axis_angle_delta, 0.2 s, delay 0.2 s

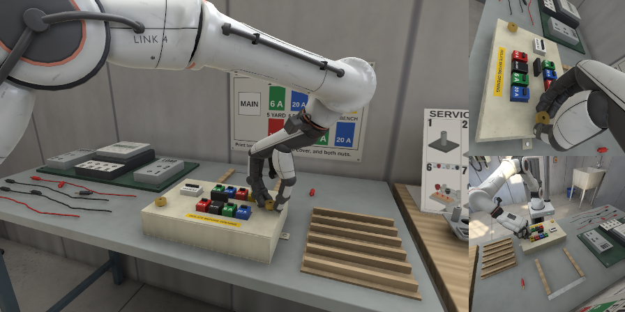R 629 -212 909, 0 -1 -100, 35 94 -1, 18, tips 22 44 176, 34 83 178, 9 84 177, -14 61 79, -31 59 72. Base. Camera 108 -401 1189, 84 46 -30, 48 -88 -1

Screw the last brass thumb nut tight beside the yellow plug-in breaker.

position: 0.1 0.0 0.0; rotation: -0.01 -0.01 -1.00 30.9; gripper: 0.3; thumb: 0.1 1.6 -0.4; index: -0.2 -0.9 -0.3; middle: 0.0 -0.4 -0.2; ring: 0.0 0.0 0.0; little: 0.1 0.0 0.0
base: 0.0 0.0 0.0
